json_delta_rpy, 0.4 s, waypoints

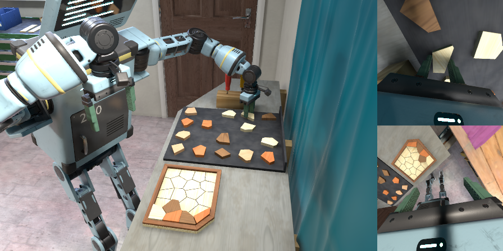R 399 -167 447, 0 0 -100, 0 -100 0, 110. L 348 653 36, 1 0 -100, -4 -100 0, 40. Base. Camera 998 -584 877, -54 64 -55, 78 63 -3

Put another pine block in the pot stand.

{"right": {"position": {"x": -0.1, "y": 0.4, "z": 0.1}}, "left": {"position": {"x": 2.3, "y": -6.9, "z": 29.7}, "rotation": {"roll": -0.1, "pitch": 0.1, "yaw": -0.9}, "grip": 0.31}, "base": {"forward": -0.5, "left": 0.5, "turn_left": 0.0}}
